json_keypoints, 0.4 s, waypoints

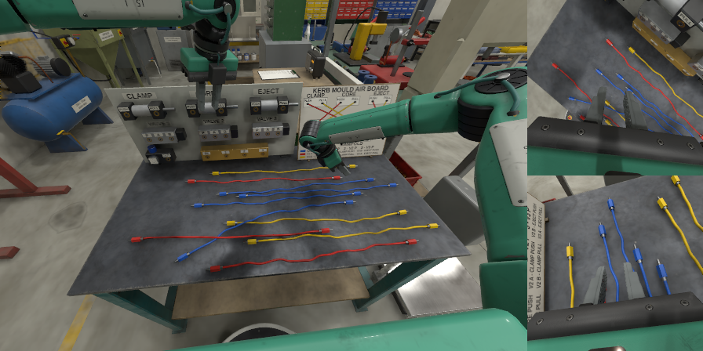R 624 -359 890, -7 -70 -71, -100 9 1, 26. L 624 85 1156, 15 26 -96, 51 -85 -15, 26. Base. Head -6 44. Camera 138 -9 1364, 71 -7 -70, -10 -100 0
{"right": {"points": [632.5, -274.8, 974.8, 647.0, -361.1, 889.6, 601.4, -357.1, 890.1]}, "left": {"points": [605.5, 54.8, 1271.0, 635.2, 65.9, 1153.0, 611.8, 105.0, 1159.8]}, "base": [0.0, 0.0, 0.000], "head": [-0.099, 0.768]}

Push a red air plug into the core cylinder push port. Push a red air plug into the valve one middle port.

{"right": {"points": [647.3, -274.6, 961.9, 662.0, -360.8, 876.7, 616.4, -356.9, 877.1]}, "left": {"points": [634.2, 86.7, 1143.8, 672.7, 128.5, 1035.7, 635.7, 155.1, 1042.6]}, "base": [0.2, -0.2, 0.000]}
